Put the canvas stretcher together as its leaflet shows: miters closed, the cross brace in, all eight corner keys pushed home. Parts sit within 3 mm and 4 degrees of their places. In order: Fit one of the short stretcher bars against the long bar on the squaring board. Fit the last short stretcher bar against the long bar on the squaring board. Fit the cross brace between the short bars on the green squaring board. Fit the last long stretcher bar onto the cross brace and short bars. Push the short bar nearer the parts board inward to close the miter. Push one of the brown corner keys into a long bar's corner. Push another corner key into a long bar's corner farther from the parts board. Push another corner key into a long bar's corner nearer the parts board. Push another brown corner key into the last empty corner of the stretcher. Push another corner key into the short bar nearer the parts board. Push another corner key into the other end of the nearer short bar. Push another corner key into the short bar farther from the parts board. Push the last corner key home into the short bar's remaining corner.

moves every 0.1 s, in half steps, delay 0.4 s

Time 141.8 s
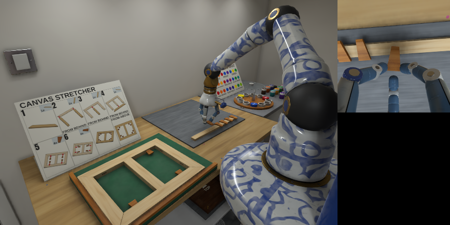C524 R547612479497600504400498493021t500479647i516511647m488507645e592497429

R421484418494572528500
R421490421487572528500
R421494421483574528500
R422496422479574526500
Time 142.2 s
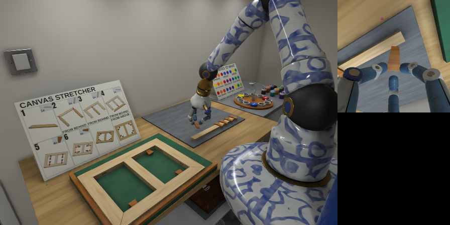C524 R531605462488597521409481537021t500479647i516511647m488507645e577480415

R423498421475574524500
R423500424473574525500
R423500424472574523500
R422500422473574521500
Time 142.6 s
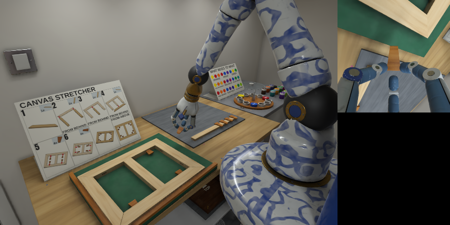C524 R513602445480595524448469580021t500479647i518510647m488507645e558473401

R422502422471574517500
R422504422470572513500e454512463
R422506422472570509500e450518461
R423510424473566503500e445524453
